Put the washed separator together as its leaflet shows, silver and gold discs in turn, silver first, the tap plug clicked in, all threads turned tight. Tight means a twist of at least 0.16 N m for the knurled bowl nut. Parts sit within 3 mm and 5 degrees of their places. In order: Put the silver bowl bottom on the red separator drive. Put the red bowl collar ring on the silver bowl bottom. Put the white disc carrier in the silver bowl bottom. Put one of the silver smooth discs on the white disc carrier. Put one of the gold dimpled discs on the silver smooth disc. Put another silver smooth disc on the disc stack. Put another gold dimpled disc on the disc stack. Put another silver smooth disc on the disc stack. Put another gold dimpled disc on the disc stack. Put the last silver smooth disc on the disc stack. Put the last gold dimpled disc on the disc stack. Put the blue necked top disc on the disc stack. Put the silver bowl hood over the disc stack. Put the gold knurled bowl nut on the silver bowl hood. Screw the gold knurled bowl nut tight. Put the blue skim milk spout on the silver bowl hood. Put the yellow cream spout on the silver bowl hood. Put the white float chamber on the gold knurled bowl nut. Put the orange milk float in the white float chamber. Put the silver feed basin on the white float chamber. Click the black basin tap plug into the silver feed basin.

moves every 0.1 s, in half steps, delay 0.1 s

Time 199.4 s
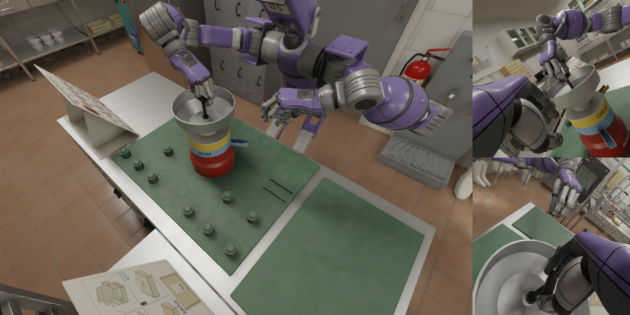C550 R471605396501600499575498434035t516521624i524567624m506573625r490543556e451590475 L521607370454588512586548483022t515472624i524434625m506435625r490460566e627611373

hold
Rm501483495
Rt501527493
R498512497502496499500
R499506498502494499500
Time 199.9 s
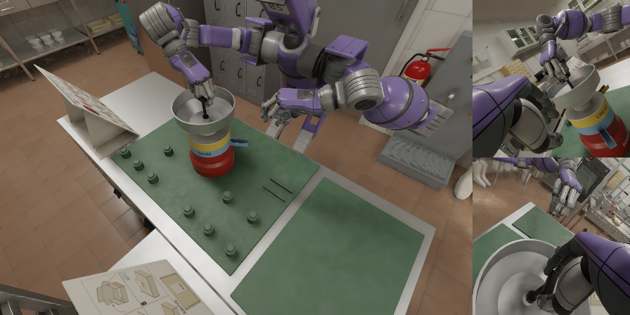C550 R471605396501600499576498435033t516521624i524566624m506574625r490543556e451590475 L521607370454588512586548483022t515472624i524434625m506435625r490460566e627611373

R500502497500492500500
R500498497500492500500
R502494499500492500500
R502492499502494499500
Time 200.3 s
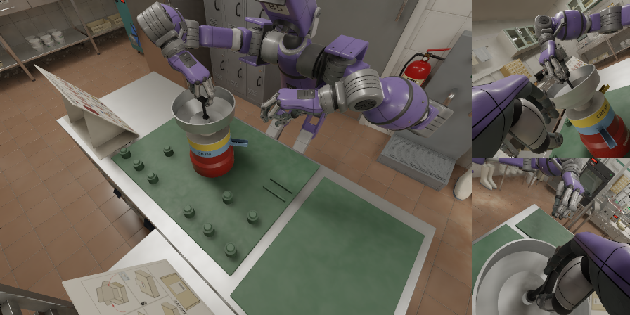C550 R471605395501600499579498439033t516522624i524566624m506574625r490543556e452590473 L521607370454588512586548483022t515472624i524434625m506435625r490460566e627611373

R502492499500496500500t498519495i498497499m500486495
R500494500500498500500t499521494i498496499m500484494
Rt499524493i498494499m500483494 L500500500
Rt500526492i498492498m500481493
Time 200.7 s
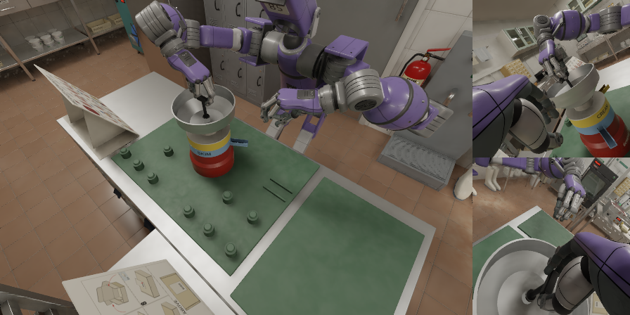C550 R471604395501600499580499440034t516522624i524567625m506575625r490543556e452590472 L521607370454588512586548483022t515472624i524434625m506435625r490460566e627611373

hold
R500502500
R500506500
R500508500
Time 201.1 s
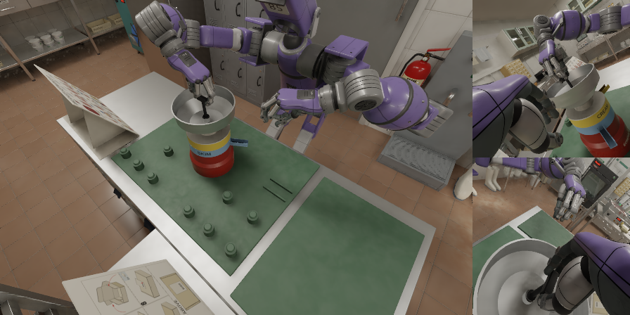C550 R471605395501600499580498440033t515522624i524567625m505575625r490543556e452590472 L521607370454588512586548483022t515472624i524434625m506435625r490460566e627611373

R501506502500502500500
R500506500t499520495i499496499m501484495
Rt499519495
Rt499522494i499495499m501483495
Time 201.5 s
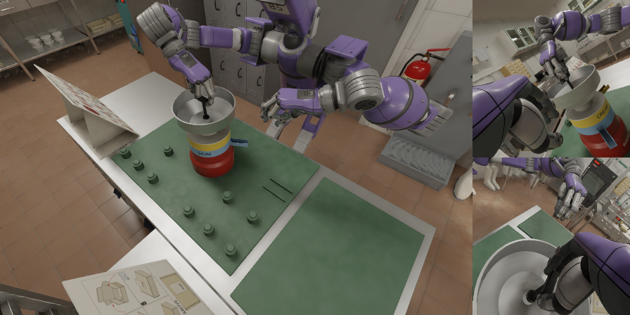C550 R471605396501600499580498440034t515522624i524567625m506575625r490543556e452590473 L521607370454588512586548483022t515472624i524434625m506435625r490460566e627611373

Rt499525493i498493498m500482494
R499506498t499523494i498494499m500484495
Rt500509498i499498499m500493498
R499508498t500499500i500501500m501500500
Rt500499500i500501500m500501500
Rt500499500i500502500m500502500
Rt500498500i500503500m500502500
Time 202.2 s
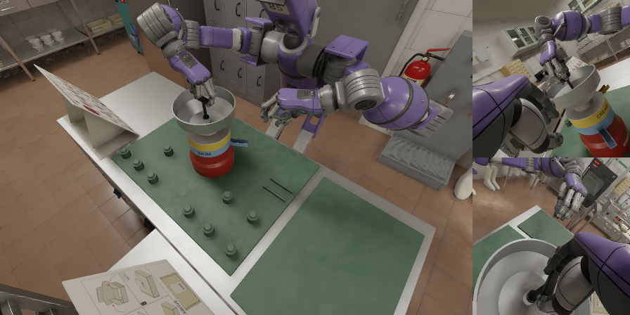C550 R471606396501600499580498440037t515520624i524568625m506577625r490543556e452591473 L521607370454588512586548483022t515472624i524434625m506435625r490460566e627611373

R499502498t500495500i500506500m500504500
R499482498t500491500i500515501m500508500r500498505
R498456501t500493500i499517501m500506500r500499505e514472489
R489450516i499514500m500502500r500499506e511468504
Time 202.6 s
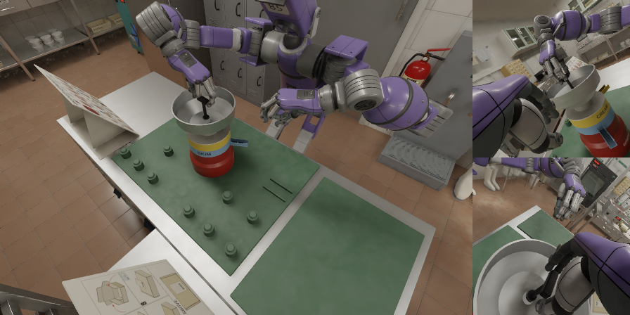C550 R471602396501600499580498440055t515512624i524582625m506584625r490541559e453588472 L521607370454588512586548483022t515472624i524434625m506435625r490460566e627611373

R476460538i500503500r500499505
R458476564i500497500r500499505
R448488584
R441498592i500497500e468512574
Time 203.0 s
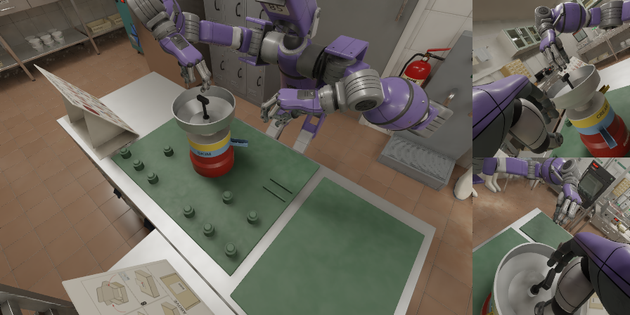C550 R463596407501600499580498440057t515511624i524583625m506583625r490540565e450587480 L521607370454588512586548483022t515472624i524434625m506435625r490460566e627611373

R441500592e474510575
R443500590e479512568
R442500593e483512568
R443500590e489510566
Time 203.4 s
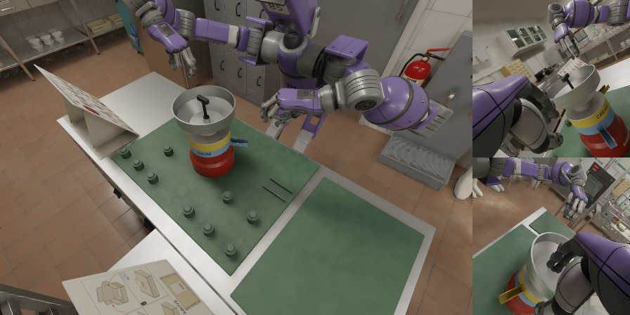C550 R451596426501600499580498440057t515511624i524582625m506583625r490541566e445590496 L521607370454588512586548483022t515472624i524434625m506435625r490460566e627611373

R444498589
R452498576
R462500559
R478500534
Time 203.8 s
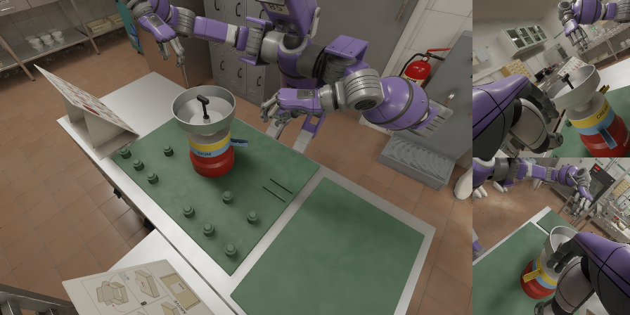C550 R441596442501600499580498440057t515511624i524582625m506583625r490541566e443592506 L521607370454588512586548483022t515472624i524434625m506435625r490460566e627611373

R492500513
hold
hold
L486524498504510509500
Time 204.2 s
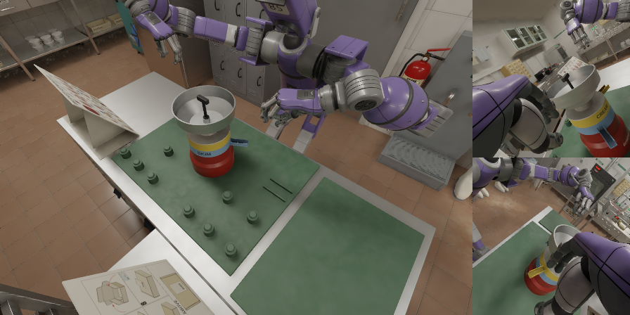C550 R440596444501600499580498440057t515511624i524582625m506583625r490541566e443592507 L521607370454588512586548483022t515472624i524434625m506435625r490460566e627611373

L472550499509520518500
R499500498 L458572497512528526500
L452582496514532529500
L449588496517534532500
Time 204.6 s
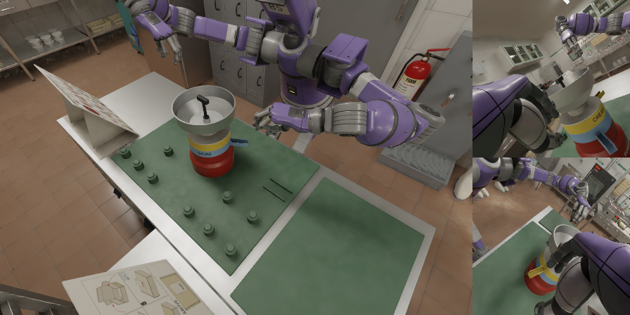C550 R440596444501600499580498440057t515511624i524582625m506583625r490541566e443592507 L513619370444578528573563473022t515472624i524434625m506435625r490460566e622620371

L448590497515536534500e424600489
L446588498514534535500e404618499
L446586501514532532500e390620513
L450570507510524523500e402594519
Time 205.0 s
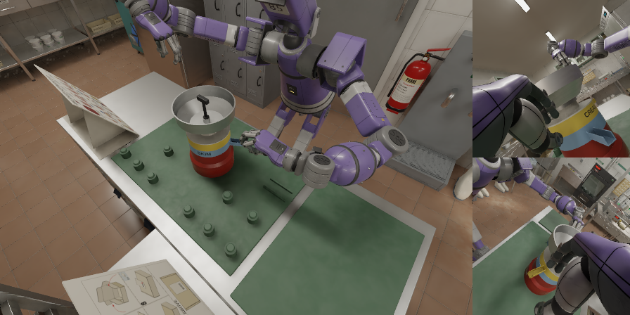C550 R440596444501600499580499440057t515511624i524582625m506583625r490541566e443592507 L502636370437559551548581466022t515472624i524434625m506435625r490460566e604642370

L456548518505516514500e424562519
L462528526502508506500e449540516
L463518530
L466512528500500500500
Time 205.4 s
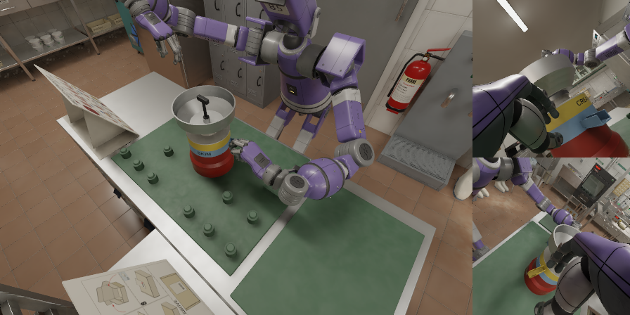C550 R440596444501600499580499440057t515511624i524582625m506583625r490541566e443592507 L494644375437553557539585465022t515472624i524434625m506435625r490460566e592652374

L472508526
L482506519
L488502511
L492500506
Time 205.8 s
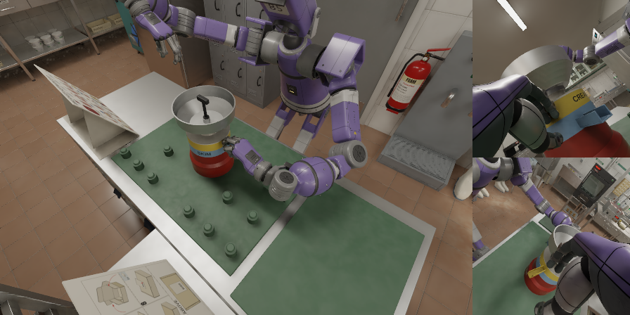C550 R439596444501600499580499440057t515511624i524582625m506583625r490541566e443592507 L489645379437553557540585465022t515472624i524434625m506435625r490460566e589654375

L494498505
hold
Lm500499501
hold
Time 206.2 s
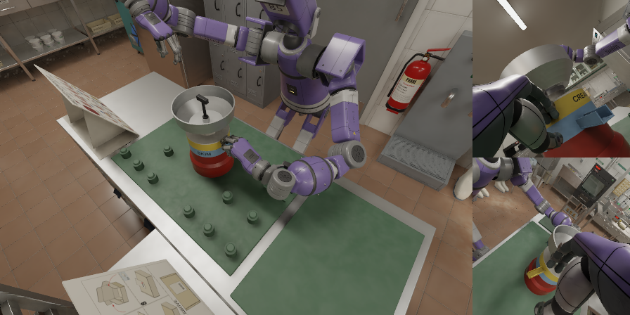C550 R440596444501600499580499440057t515511624i524582625m506583625r490541566e443592507 L488645379437553557539585465021t515472624i524435625m506436625r490460566e589654375

Lm500498501
L503500498
L520500483
L538500464
L553492450
L559484446m500501499e522490496
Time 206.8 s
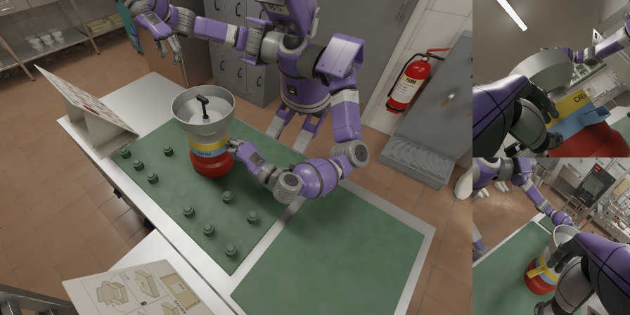C550 R439596444501600499580498440057t515511624i524582625m506583625r490541566e443592507 L495644373437553557539585465022t515472624i524435625m506434626r490460566e592653374

L567470440
L569460436
L561460442e507480490
L548468454
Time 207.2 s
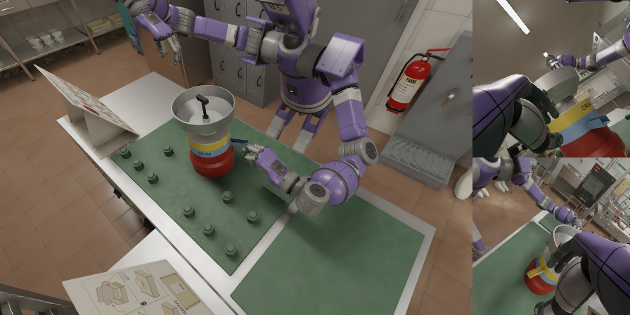C550 R440596444501600499580499440057t515511624i524582625m506583625r490541566e443592507 L509637361437553557539585465022t515472624i524435625m506435625r490460566e596649372

L528484477
hold
L500500500
hold
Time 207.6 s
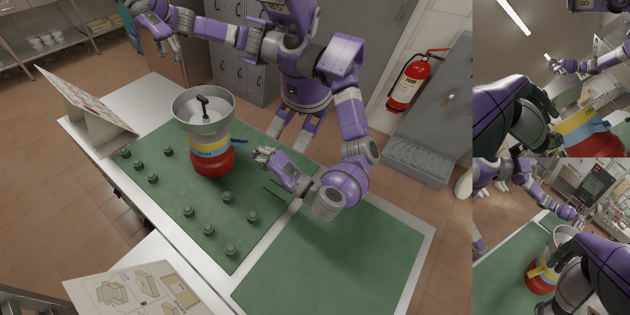C550 R440596444501600499580498440057t515511624i524582625m506583625r490541566e443592507 L513635358437553557540585465022t515472624i524435625m506435625r490460566e596648372

hold
hold
hold
hold
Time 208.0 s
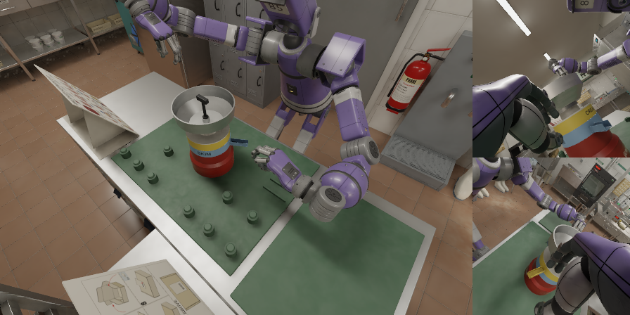C550 R439596444501600499580498440057t515511624i524582625m506583625r490541566e443592507 L512635358437553557540585465022t515472624i524435625m506435625r490460566e596648372

hold
hold
hold
hold
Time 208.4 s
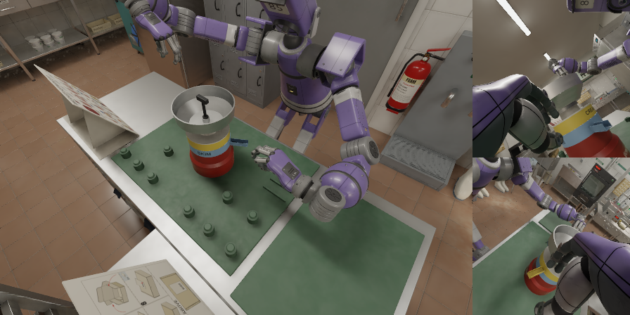C550 R439596444501600499580498440057t515511624i524582625m506583625r490541566e443592507 L512635358437553557540585465022t515472624i524435625m506435625r490460566e596648372

done
